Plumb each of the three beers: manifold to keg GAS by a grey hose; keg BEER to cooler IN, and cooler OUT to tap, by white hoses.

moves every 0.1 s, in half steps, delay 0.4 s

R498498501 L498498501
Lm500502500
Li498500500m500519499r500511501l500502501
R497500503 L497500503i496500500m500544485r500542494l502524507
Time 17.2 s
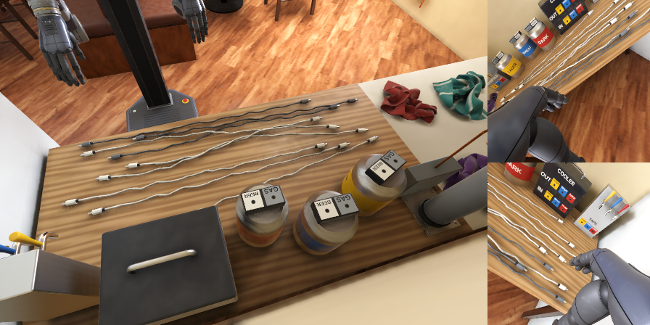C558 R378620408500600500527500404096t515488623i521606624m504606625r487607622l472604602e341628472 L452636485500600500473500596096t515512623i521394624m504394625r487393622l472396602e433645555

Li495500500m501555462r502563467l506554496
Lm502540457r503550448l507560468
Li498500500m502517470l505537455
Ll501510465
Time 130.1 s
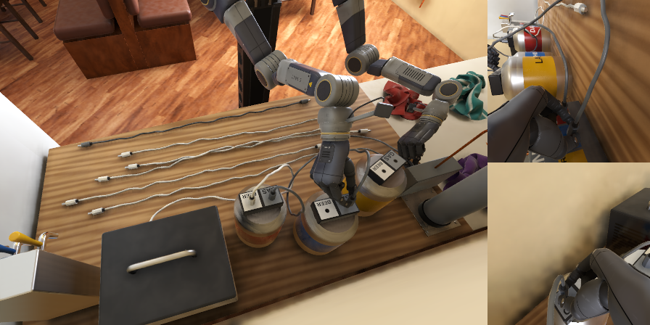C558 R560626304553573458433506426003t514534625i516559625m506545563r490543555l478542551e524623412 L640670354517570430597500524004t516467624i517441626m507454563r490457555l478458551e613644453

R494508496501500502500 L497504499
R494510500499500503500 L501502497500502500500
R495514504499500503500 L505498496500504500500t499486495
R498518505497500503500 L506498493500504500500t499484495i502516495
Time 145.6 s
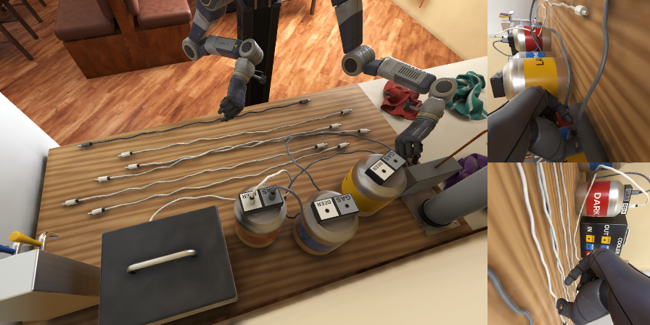C558 R482667403429567478528498404012t515528624i515566626m506543574r490540566l478539560e452652487 L638670355519569430596500527012t515473624i515434625m507456574r490460566l479461559e611646455

hold
R501500502
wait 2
R513494490500496500500t500497500i499502500
R526488479501492502500
R534486476503484503500i500502500
R542482477506474504500
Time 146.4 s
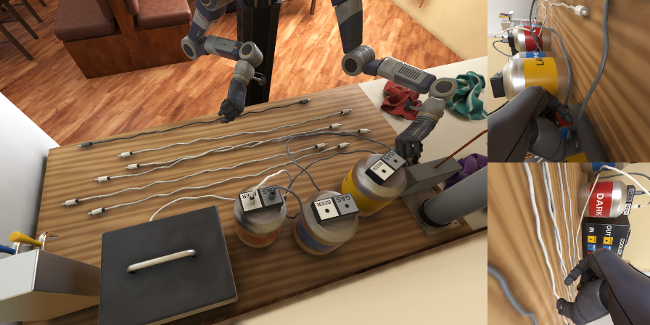C558 R482669403429567478528498404012t515528624i515566626m506543574r490540566l478539560e452652487 L638670355519569430596500527012t515473624i515434625m507456574r490460566l479461559e611646455

R555476476508466503500
R565474474508464503500
R573470471507464502500
R578468469509464501500
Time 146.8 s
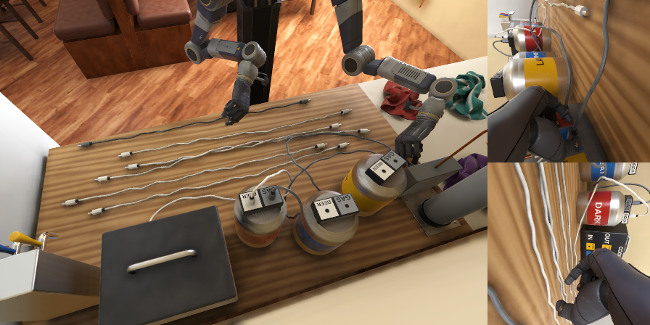C558 R487667400430567474535500406015t515525624i515568626m506543574r490540566l478539560e456655483 L638670355519569430596500527012t515473624i515434625m507456574r490460566l479461559e611646455

R582468468509464501500
R582466468508464499500
R579466465508464499500
R575466462508464499500
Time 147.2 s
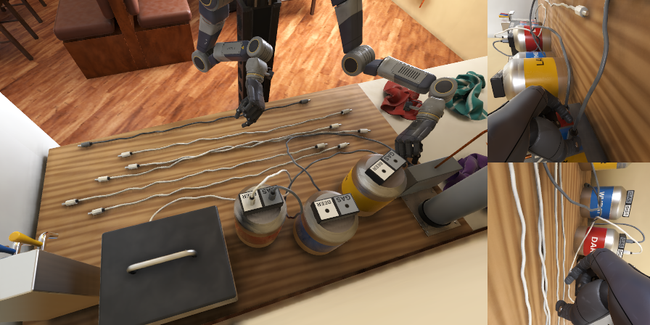C558 R502661393437567460558506419016t515525624i515568626m506543574r490540566l478539560e464660475 L638670355519569430596500527012t515473624i515434625m507456574r490460566l479461559e611647455

R572468459507464497500
R567468457509464496500
R561470452509464496500
R555472448509464496500
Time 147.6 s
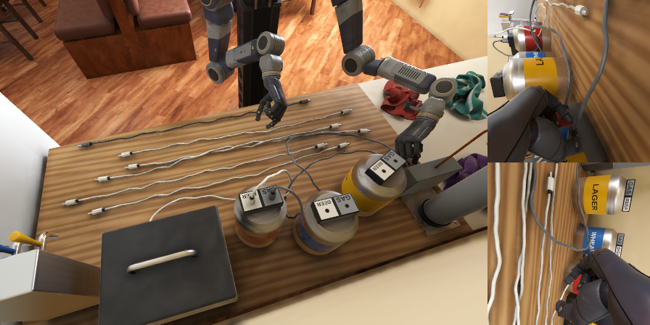C558 R521654385449570449578512438016t515525624i515568626m506543574r490540566l478539560e480663461 L639670355519569430596500527012t515473624i515434625m507456574r490460566l479461559e611647455

R546474443509464496500
R539476440509464494500
R530480439509464494500e535468441
R525484437509464494500
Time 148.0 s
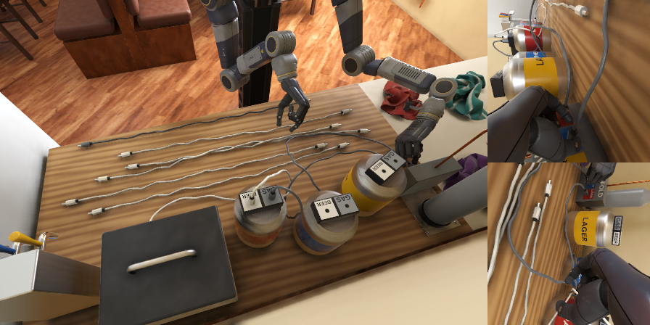C558 R537648375465574443592514463016t515525624i515568626m506543574r490540566l478539560e494660447 L639670355519569430596500527012t515473624i515434625m507456574r490460566l479461559e611647455

R518486437509464494500
R512488437509464494500
R507492441510464494500
R504496445510466494500
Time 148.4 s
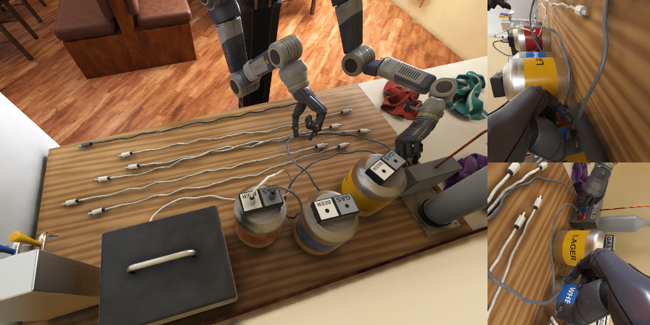C558 R547643361483579441599513490016t515525624i515568626m506543574r490540566l478539560e503654433 L639670355519569430596500527012t515473624i515434625m507456574r490460566l479461559e611647455

R503504452509466494500
R504510460509466494500
R503514469509468494500
R499518477507472495500
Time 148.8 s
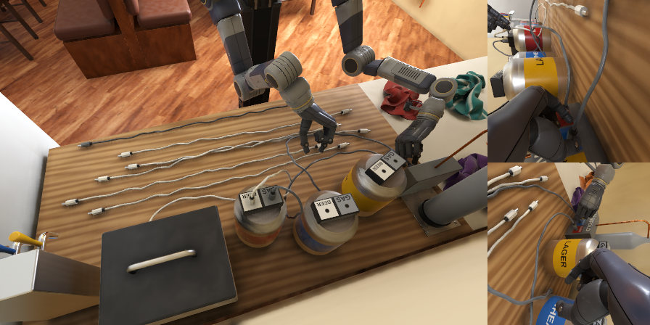C558 R552641347502584446598509519016t515525624i515568626m506543574r490540566l478539560e506644419 L639670355519569430596500527012t515473624i515434625m507456574r490460566l479461559e611647455

R500524483505478496500
R501528487506484498500
R500526489
R500520494500498500500
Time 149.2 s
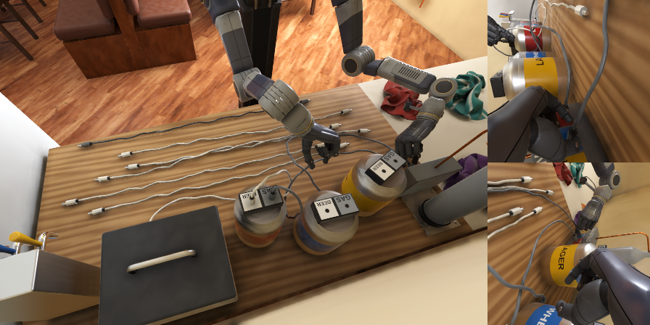C558 R554643338519587455590503543016t515525624i515568626m506543574r490540566l478539560e505635408 L639670355519569430596500527012t515473624i515434625m507456574r490460566l479461559e611647455

R499510498
hold
hold
R496506501500496500500
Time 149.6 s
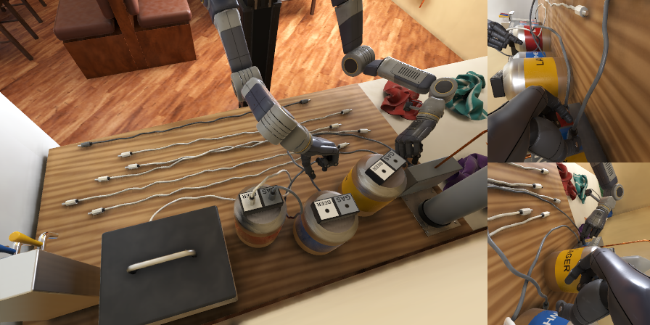C558 R554649334526589461584500554016t515525624i515568626m506543574r490540566l478539560e504631404 L638670355519569430596500527012t515473624i515434625m507456574r490460566l479461559e611647455

R496516500500492500500
R496530500500488500500
R495540498500488500500
R496538500499492498500
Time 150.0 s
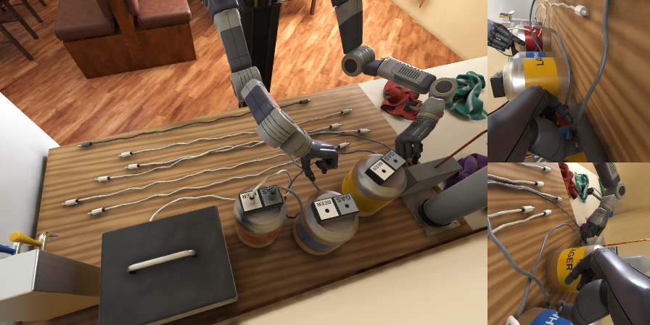C558 R554650334526588461584500555016t515525624i515568626m506543574r490540566l478539560e504631404 L638670355519569430596500527012t515473624i515434625m507456574r490460566l479461559e611647455

R496532501497496499500t501504500i500495500
R497524503t500505500
R499514503i500494500
R499506503t500504500i500494500
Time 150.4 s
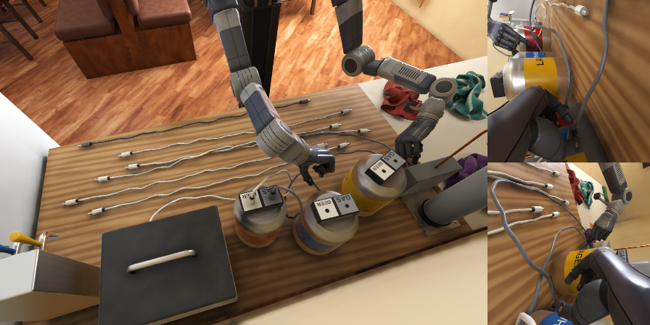C558 R554657333528589463579500561016t515525624i515568626m506543574r490540566l478539560e503630403 L638670355519569430596500527012t515473624i515434625m507456574r490460566l479461559e611647455

R499502503t500503500i500494500
Rt500503500i501494500
Rt500504500i501494500
Rt500504500i501494499
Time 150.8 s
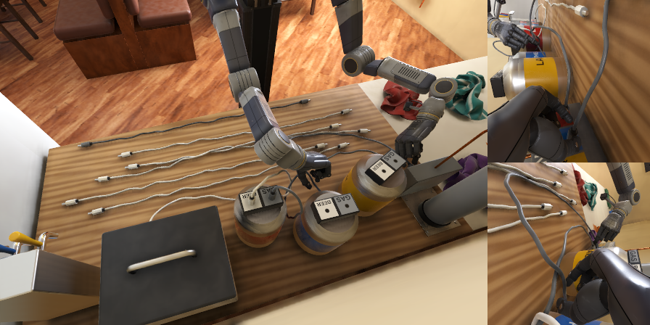C558 R554662333530588463578500562009t515529624i516563626m506543574r490540566l478539560e502632404 L638670355519569430596500527012t515473624i515434625m507456574r490460566l479461559e611647455

Rt500504500i501494499
Rt500504500i501495499
Rt500505500
Rt500506500i501494499
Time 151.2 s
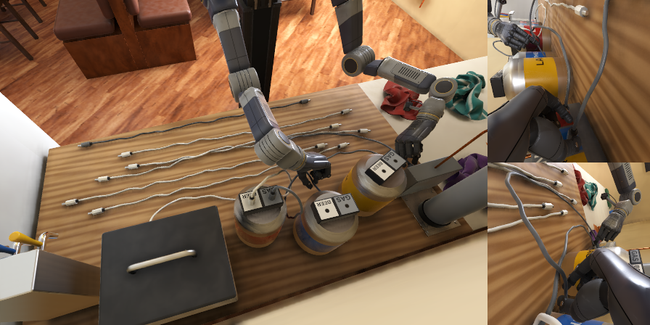C558 R554663333530588463578500562002t515533624i516556626m506543574r490540566l478539560e502632404 L638670355519569430596500527012t515473624i515434625m507456574r490460566l479461559e611647455

Rt500507499
Rt500505499i500495499
Rt500513496i501488496m500500498r500500499l501501499
Rt501519493i502482493m500500497r500500497l501500497
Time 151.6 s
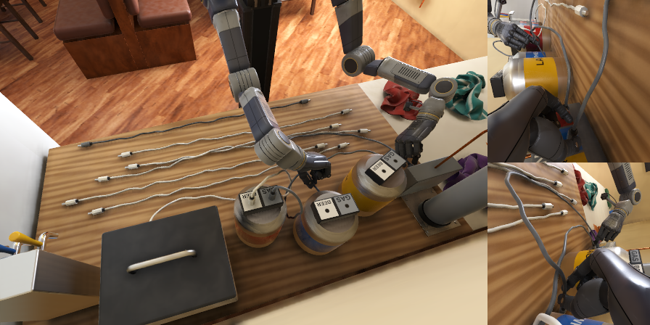C558 R554663333529588463578500562000t515536625i517554626m506543574r490540566l478539560e502632404 L638670355519569430596500527012t515473624i515434625m507456574r490460566l479461559e611647455

Rt502522492i504478491m500500497l501500497
Rm500500497r500500497l501500497
Rm500500497r500500497l501500497
Rm500500497
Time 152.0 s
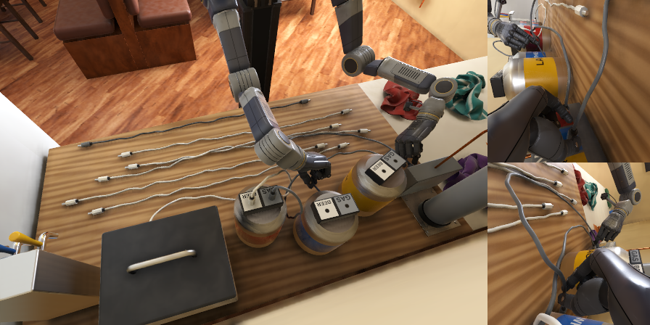C558 R554663333529588463578500562000t515536625i516554626m506543574r490540565l479539559e502632404 L638670355519569430596500527012t515473624i515434625m507456574r490460566l479461559e611647455

Rm500500497r500500497l500500498
Rm500500497l500500498
R497492503m500500497r500501497
R496480506m500500497l500501498
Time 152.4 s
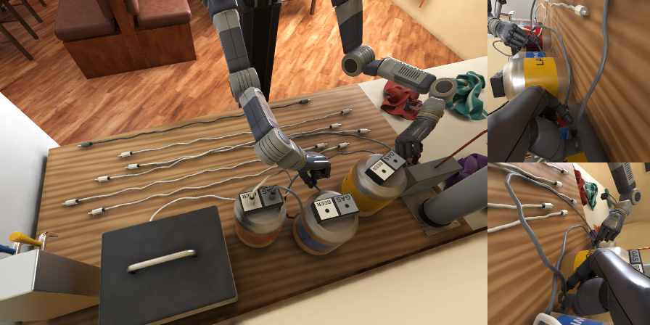C558 R554663333529588463578500562000t515537625i516553626m506543570r490540561l479539555e502632404 L639670355519569430596500527012t515473624i515434625m507456574r490460566l479461559e611647455

R495466509
R494454511m500501498r499501499
R492442514l500501499
R491432516m500501499r499501499
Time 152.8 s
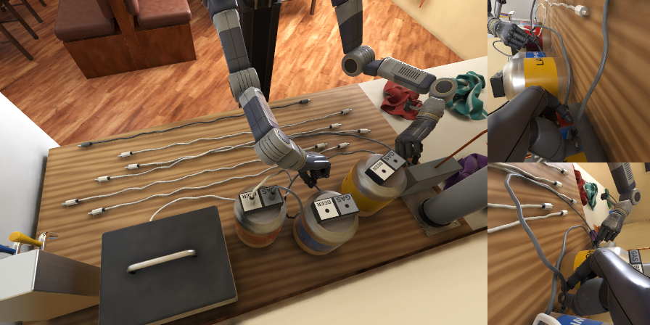C558 R554662333529588463578500562000t515537625i516553626m506543566r491540558l479539553e502632404 L639670355519569430596500527012t515473624i515434625m507456574r490460566l479461559e611647455

R488422524r500501499
R483416534r500502499l500501500
R480420547502508499500e513500506
R478428554502520499500
